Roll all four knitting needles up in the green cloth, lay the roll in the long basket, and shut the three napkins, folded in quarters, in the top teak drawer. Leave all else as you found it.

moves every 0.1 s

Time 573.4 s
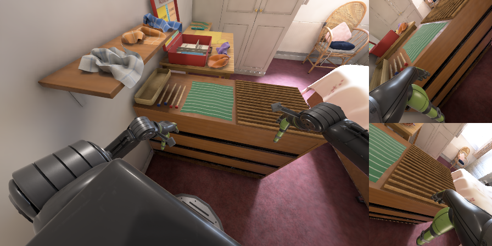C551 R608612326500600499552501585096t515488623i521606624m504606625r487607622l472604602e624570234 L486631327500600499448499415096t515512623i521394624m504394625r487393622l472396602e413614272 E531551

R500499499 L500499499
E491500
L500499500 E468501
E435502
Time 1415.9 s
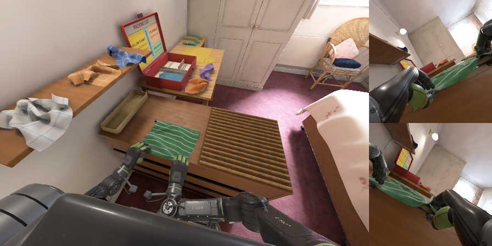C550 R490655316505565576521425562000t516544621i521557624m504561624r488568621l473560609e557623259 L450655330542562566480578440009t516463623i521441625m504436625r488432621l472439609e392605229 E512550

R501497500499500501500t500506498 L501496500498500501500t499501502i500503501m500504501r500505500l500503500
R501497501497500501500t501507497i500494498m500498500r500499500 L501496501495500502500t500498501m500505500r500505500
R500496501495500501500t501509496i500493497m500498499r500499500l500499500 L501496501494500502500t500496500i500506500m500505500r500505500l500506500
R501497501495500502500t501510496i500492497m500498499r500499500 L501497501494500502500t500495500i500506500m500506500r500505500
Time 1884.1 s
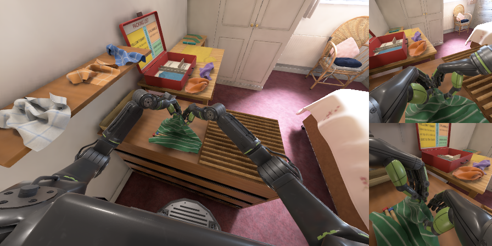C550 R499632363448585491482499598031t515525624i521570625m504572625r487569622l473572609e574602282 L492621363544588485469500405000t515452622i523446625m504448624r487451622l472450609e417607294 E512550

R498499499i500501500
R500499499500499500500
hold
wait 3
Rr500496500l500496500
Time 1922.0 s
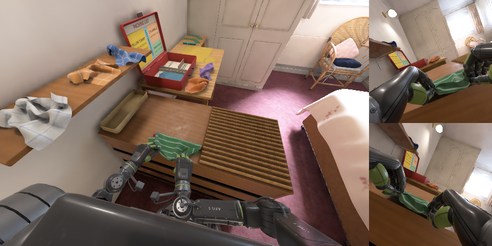C550 R493648312485572567521436574000t515547621i521558626m504554624r487551622l473553609e572623253 L466645321546575548480561423000t514453621i521441625m504442624r488446622l473444609e411613211 E512550

R501502500t501497501i499496498m500503501r500507500l500505500 L500504499503499500500
Rt500488503i499502499m500506501r500508499l500508500 L500503500503498500500
Rt500484503i500504499m500508501r500508500l500506500 L500503499
R501500499t500484502i500507500m500507501r500507500l500507500 L500503499502499500500
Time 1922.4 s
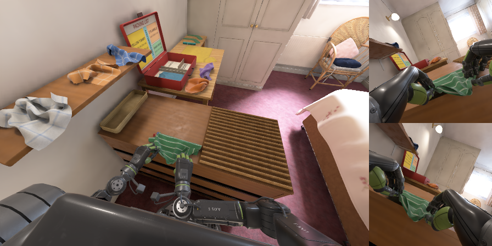C550 R493649311485572568521435573012t515534624i521561625m504561625r487560622l473561609e572623253 L465647320545573552482565426000t514453621i521441625m504442624r488446622l473444609e403610215 E512550

Rt500491501i500506501m500506501r500506500l500507500 L499503500502499500500
R501500499i500505500m500504500r500506500l500507500 L499503500502498500500e484492513
Rt500497500i500504500m500504500r500505500l500505500 L499503499502498500500e490495509
R501499497t500498500 L499503499502498500500
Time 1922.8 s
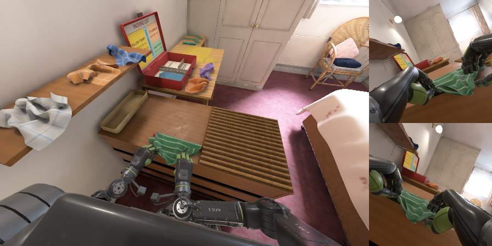C550 R493649311485572568521435573025t515527624i521567625m504567625r487568621l473569609e572623253 L464648320544571556484567427000t514453621i521441625m504442624r488446622l473444609e396606220 E512550

R501498495499500500500t500497500i500502500m500503500r500502500l500503500 L498503500502498500500
R501497493498501500500e500499501 L497503500502498500500
R501496492498501500500t500498500i500502500m500502500r500502500l500503500e499500500 L497503500502498501500
R501495492497501500500r500502500 L496503501502498501500
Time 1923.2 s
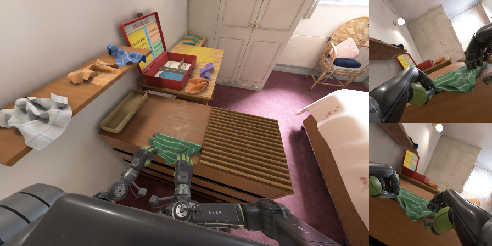C550 R493648308485573566521437575029t515525624i521569625m504569625r487569622l473572609e572624252 L463649320542569559486569429000t514453621i521441625m504442624r488446622l473444609e394605222 E512550

R502495492497501500500t500498500i500503500m500502500r500503500l499502500 L496503501502498501500
R502493494497501500500t500498500r500502500 L497502501502498501500
R503493496496501499500t500498500m500502500l500501500 L498502501
R504493499495500500500 L499501501
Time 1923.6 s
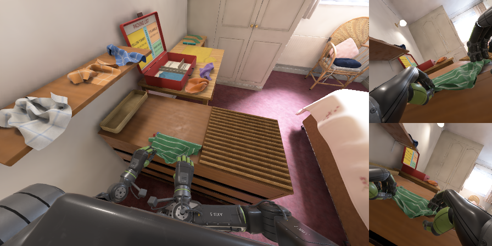C550 R494645305487578562522442578034t515522624i521572625m504572625r487572622l473574609e572624251 L461651321539568562487571431000t514453621i521441625m504442624r488446622l473444609e394605222 E512550

R505492502495500500500t500499500r500501500l500501500 L499501501500499500500
R507491506493501500500 L499501501
R508489508492501501500t500499500i500501500m500501500l500501500
R509487510491501501500 L500501501500500501500
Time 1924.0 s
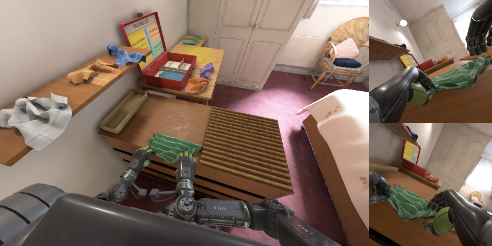C550 R496641307486584553523450584036t515522624i521572625m504572625r487573622l473575609e574623252 L460651321539568562488571431000t514453621i521441625m504442624r488446622l473444609e394605222 E512550

R510487512490501501500t500499500r500501500l500501500 L500501501
R510487513489501501500e502493513
R510487514489501501500t500499500i500501500m500501500l500501500 L500500500
R509487513489501501500 L499500500
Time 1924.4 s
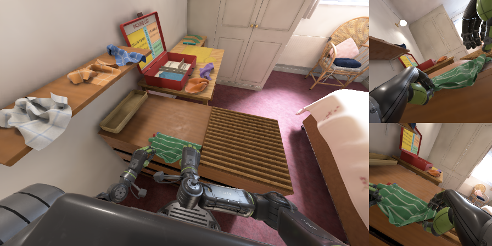C550 R500636312486591539525465590037t515521624i521573625m504573625r487574622l473576609e575621257 L460652321538568562487571431000t514453621i521441625m504442624r488446622l473444609e394605222 E512550

R509487513489501501500t500499500r500501500l500501500
R509488512490501501500 L500500501
R508490511492500501500t501499500i500501500m500501500 L500500501500499501500
R506492508494500501500
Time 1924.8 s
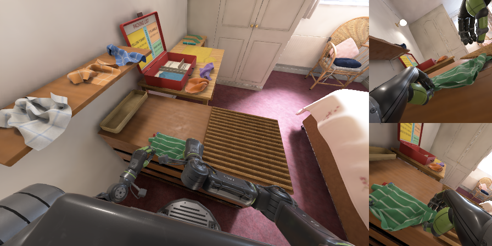C550 R502632317485595527526478594039t515520624i521574625m504574625r487575622l473576609e574618263 L458652323538568563487571431000t514453621i521441625m504442624r488446622l473444609e393605224 E512550

R505494506495501501500t500499500
R503496504497501500500
hold
hold
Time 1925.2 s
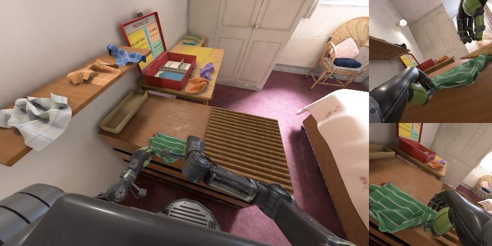C550 R503630319485596522526482595040t515519624i521574625m504575626r487575622l473576609e573617265 L458652323537568563487571430000t514453621i521441625m504442624r488446622l473444609e393605224 E512550

hold
L499500500500501500500
L498501501
L497502502500501500500
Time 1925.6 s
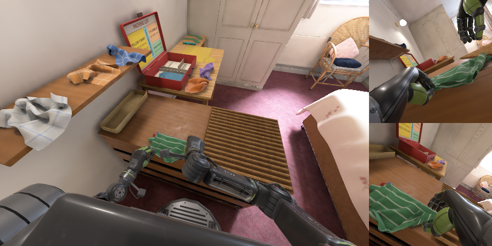C550 R504631317485596522526482595040t515519624i521574625m504575626r487575622l473576609e574618263 L458652321538568562487571431000t514453621i521441625m504442624r488446622l473444609e393605223 E512550

R501500500 L498502502500501500500
L499501501t502495498i500509497m501502500r500499500l500499500
Lt501506502i500503499m501499501r500495500l500495500
L501500499t501513503i500499500m500497501r500493500l500493500
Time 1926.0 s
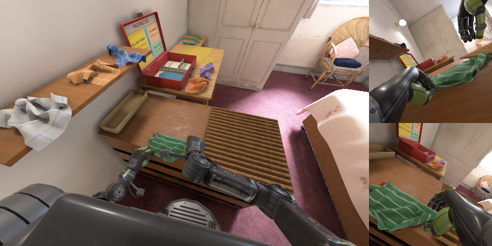C550 R503630319485596522526482595040t515519624i521574625m504575626r487575622l473576609e573617264 L457653323539568562486571431000t515456622i521442625m504442625r488443622l473441609e391603226 E512550

Lt500514503i500498500
Ll500497500
Lt500507500i500495500m500496500r500496500l500496500
Lt500504500
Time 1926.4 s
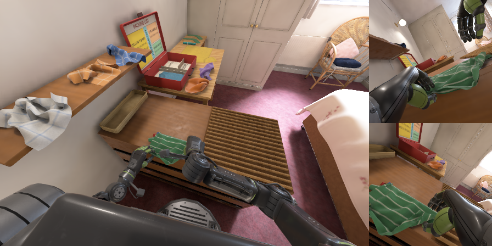C550 R503630319485596522526482595040t515519624i521574625m504575626r487575622l473576609e573617265 L457653323539568562486571431014t515468624i521439625m504439625r488438622l473436609e391604226 E512550

L500500500
Ll500499500
Lt500503500i500497500m500496500r500496500l500496500
hold
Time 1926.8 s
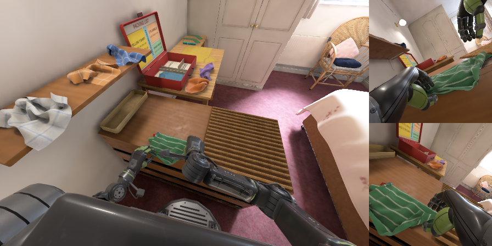C550 R503630319485596522526482595040t515519624i521574625m504575626r487575622l473576609e573617265 L457653323539568562486571431023t515472624i521434625m504434625r488433622l472432609e391603226 E512550

hold
hold
L501499499t500502500i500498500m500498500r500498500l500498500
L501496497
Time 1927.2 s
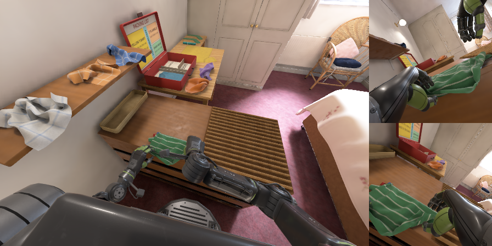C550 R503630319485596522526482595040t515519624i521574625m504575626r487575622l473576609e573617265 L457653323539568562486571431027t515474624i521432625m504431625r488431622l472429609e391603226 E512550

L500493494499501500500t500504500i500497500m500497500r500497500l500497500
L500490490497501500500
L500487488497501500500t500503500i500497500m500497500r500497500l500497500
R501499500500499500500 L500487489497500500500
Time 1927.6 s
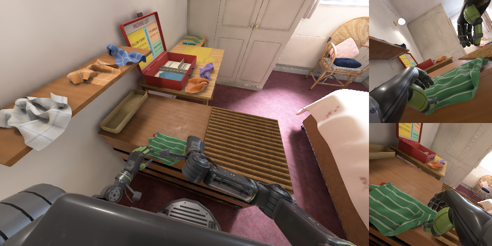C550 R503630319485596522526482595040t515519624i521574625m504575626r487575622l473576609e573617265 L456648318540570559485568428034t514478624i521429625m504428625r488428622l472426609e390600222 E512550

R501500501 L501489491498501500500r500499500
R502500502499499501500 L505488497498503499500
R503500503498498501500 L510486503498504499500t501501500
R504500503498497500500 L514486506498506498500
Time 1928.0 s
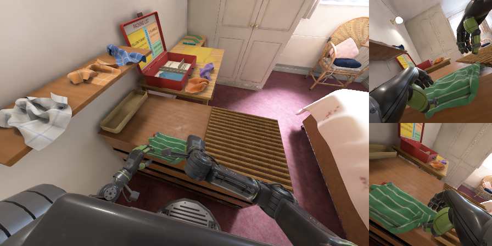C550 R505631318483597520524484596040t515519624i521574625m504575626r487575622l473576609e575617263 L460644316543572555483566427035t515478624i521428625m504427625r488427622l472425609e391599217 E512550

R504500504499496500500 L517487507498507498500
R504500504498495501500 L518489508498508499500
R504500504498495501500 L519489508498509499500i500499500l500499500
R504500505498495500500 L518489508497509499500
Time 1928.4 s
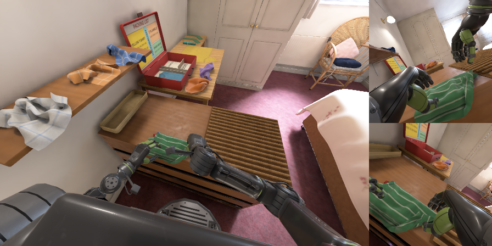C550 R505631321482597517518486597040t515519624i521574625m504575626r487575622l473576609e578616265 L466639320550572548476565428036t515479624i521428625m504427625r488427622l472425609e398606217 E512550

R504500505498495500500 L518491507496509499500
R504500505498495501500 L517492507495509500500
R503500505498494501500 L516493508495509502500t500501500m500499500r500499500
R504501504498494500500e510493504 L515493509494508503500
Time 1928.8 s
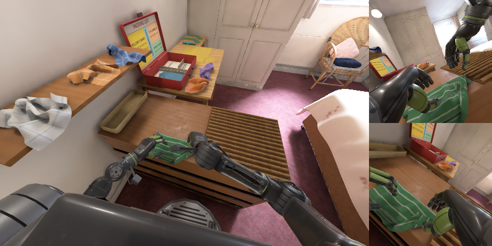C550 R506631323480597512510490599040t515519624i521574625m504575626r487575622l473576609e581614266 L473636323555575536466559427037t515479624i521427625m504427625r488427622l472424609e406614222 E512550

R503500504498495500500 L513494508494508503500
R503500504498495500500 L511494508494507504500
R502500503498495500500 L508495508493506505500
R502500502499494500500 L506495509493505505500
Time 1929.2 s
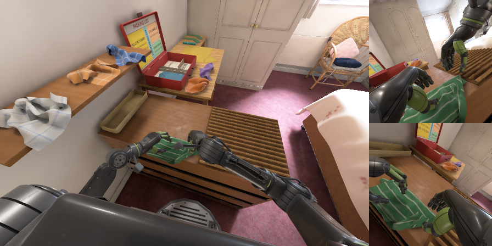C550 R507632324479598508502493600040t515519624i521574625m504575626r487575622l473576609e584611267 L478634326554581522455550426038t515479624i521427625m504426625r488426622l472424609e407618232 E512550

R502500502499494500500 L504496509493503506500
R501500502499494500500 L502496509493502506500
R501500502498494499500 L501495509493501507500t500501500i500499500l500499500
R501500502498493499500 L498495509494500507500
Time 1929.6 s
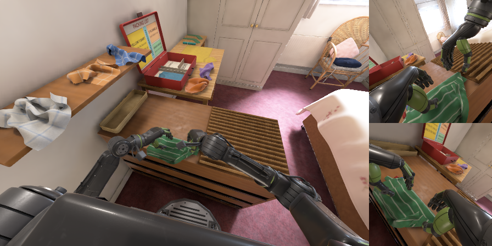C550 R507632325480598503491495599040t515519624i521574625m504575626r487575622l473576609e586609268 L478633330545589510448535422038t515480624i521426625m504426625r488426622l472424609e407620244 E512550

R501500502499493499500 L496495509494499507500
R501500501499493498500 L495496509494498507500
R501500501499493498500 L495495509494497507500r500499500
R501500501499493499500 L494495508494497506500
